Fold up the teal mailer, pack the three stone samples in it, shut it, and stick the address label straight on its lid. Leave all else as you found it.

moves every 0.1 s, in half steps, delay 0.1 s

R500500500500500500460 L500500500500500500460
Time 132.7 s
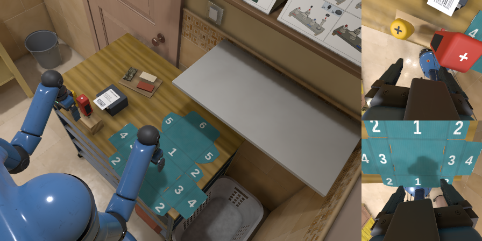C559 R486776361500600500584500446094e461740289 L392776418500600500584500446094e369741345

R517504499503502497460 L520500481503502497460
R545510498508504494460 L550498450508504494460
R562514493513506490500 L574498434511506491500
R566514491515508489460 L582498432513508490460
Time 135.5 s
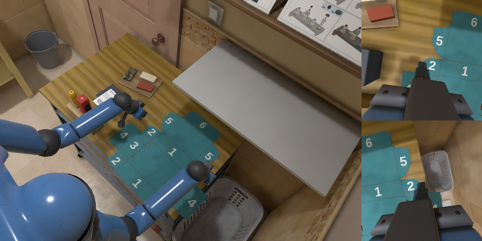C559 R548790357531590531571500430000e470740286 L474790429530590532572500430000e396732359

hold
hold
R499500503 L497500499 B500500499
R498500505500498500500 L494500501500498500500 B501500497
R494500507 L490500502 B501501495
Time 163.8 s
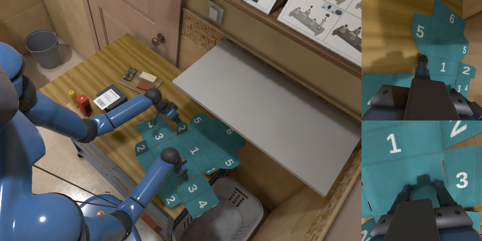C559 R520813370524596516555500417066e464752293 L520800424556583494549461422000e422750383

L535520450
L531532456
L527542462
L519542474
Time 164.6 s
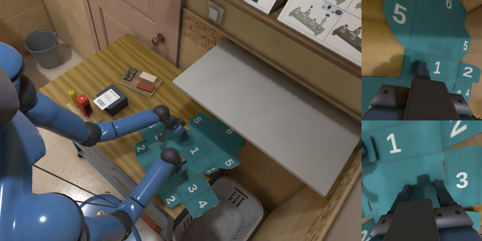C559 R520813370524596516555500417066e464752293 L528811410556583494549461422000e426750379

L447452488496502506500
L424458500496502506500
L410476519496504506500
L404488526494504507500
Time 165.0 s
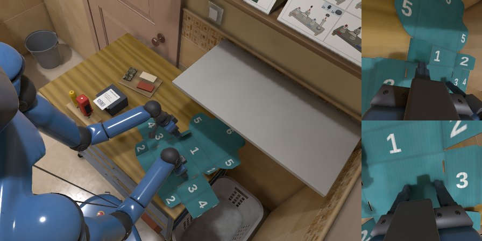C559 R520813370524596516555500417066e464752293 L515802409553584491549461422000e417753375

L403492527494504507500
L402498516497504508500
L401502503497502508500
L400506491496502506500
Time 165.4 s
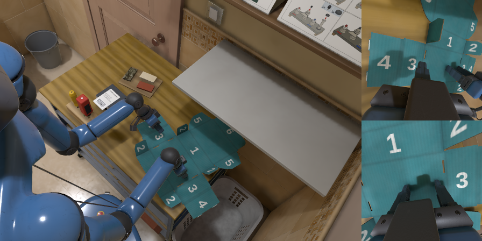C559 R520813370524596516555500417066e464752293 L493800413549586487549461422000e405756371

L405510477496504506500
L425510452495504509500
L452506429
L493498427497502503500
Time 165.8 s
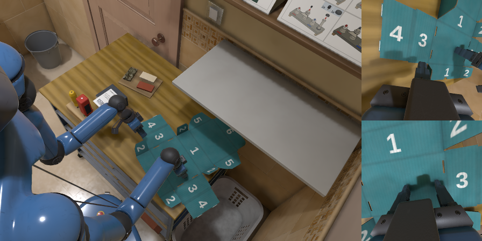C559 R520813370524596516555500417066e464752293 L474801405545588484549461422000e393756361

L523494438
L538504447
L539516449
L534530453
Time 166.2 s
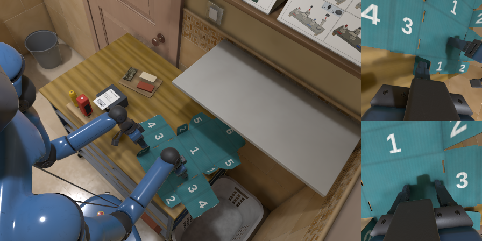C559 R520813370524596516555500417066e464752293 L479801390544588483549461422000e386756357

L528540460
L521542473
L515536485
L508524494
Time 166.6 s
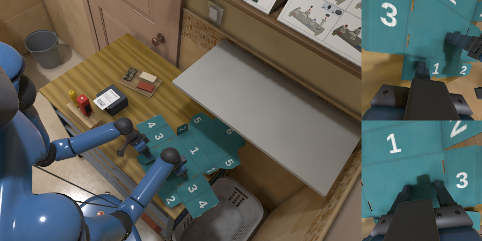C559 R520813370524596516555500417066e464752293 L484809383544588483549461422000e386756359

L509508501501500502500
L528478510504500505500
L549452523508500508500
L547450549508502509500
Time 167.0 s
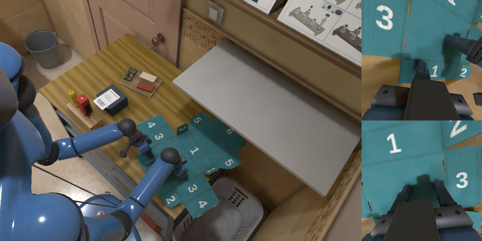C559 R520813370524596516555500417066e464752293 L488807383542590485550464421000e388756361

L533462573508502509500
L516478589508500509500
L505490598510500509500
L496498597510500509500
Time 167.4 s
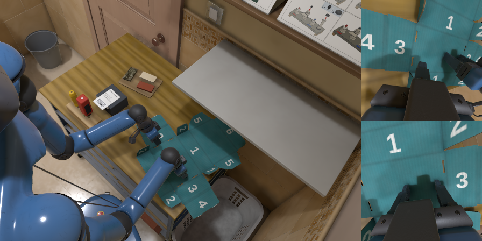C559 R520813370524596516555500417066e464752293 L493800399536593491551473419000e402756367

L489502596510500509500
L477512593511500511500
L464520587511500511500
L456524584510500509500
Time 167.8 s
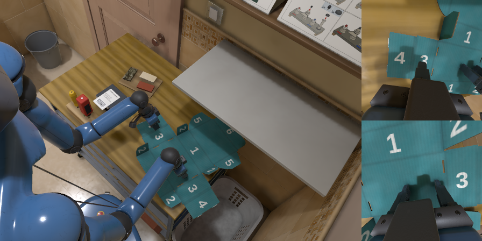C559 R520813370524596516555500417066e464752293 L489801420529596498553483417000e409755373

L454526585510500509500
L455528582511500511500
L457532577511500511500
L470536556510500509500
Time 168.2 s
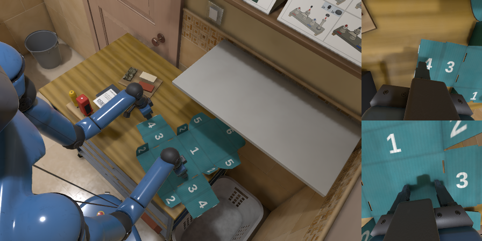C559 R520813370524596516555500417066e464752293 L478807438523597506553493416000e409754377

L486538532510500509500
L497534512
L502524504
L503512501
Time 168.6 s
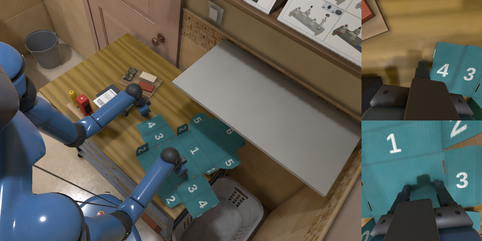C559 R520813370524596516555500417066e464752293 L475814444518598511553499415000e410754379

hold
hold
L514506483
L524506466
L520506472
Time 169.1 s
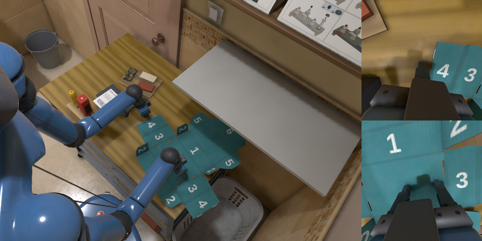C559 R520813370524596516555500417066e464752293 L475814442518598511554500416000e410754379

L512504488
L509500496
L507494497
L509488496
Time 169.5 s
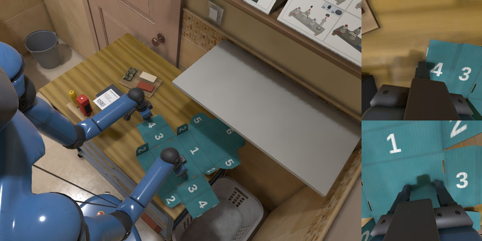C559 R520813370524596516555500417066e464752293 L477814439517598512553501416000e410754377

L509484496498500501500
L510480493503500503500
L511476491509500505500
L514472487514500507500
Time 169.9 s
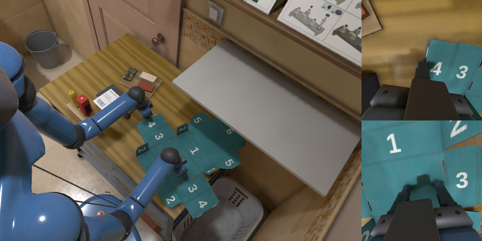C559 R520813370524596516555500417066e464752293 L477810439516598514554503416000e410754377

L517468484518500512500
L522466475519500514500
L526466469519500514500
L530470463515502511500
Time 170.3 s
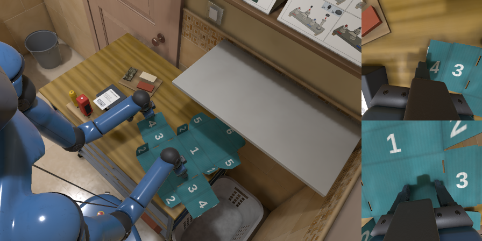C559 R520813370524596516555500417066e464752293 L479803436507596528553520417000e411754374

L534476457511500506500
L539488449
L542498445497500499500
L542516445485502491500
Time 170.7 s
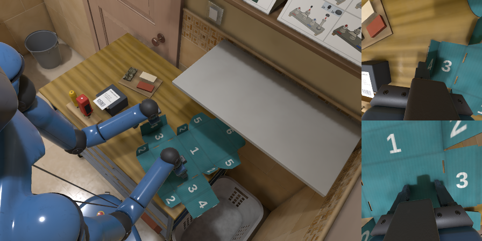C559 R520813370524596516555500417066e464752293 L485796427501593537551532420000e414754372

L540528446473500483500
L534546453467500479500
L526554465467500479500
L499528507468500481500
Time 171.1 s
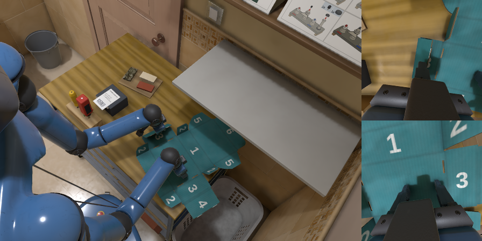C559 R520813370524596516555500417066e464752293 L493802415511597522553513416000e414754371

L472498551468500481500
L459502572470500480500
L460518569475500482500
L477518543485500491500
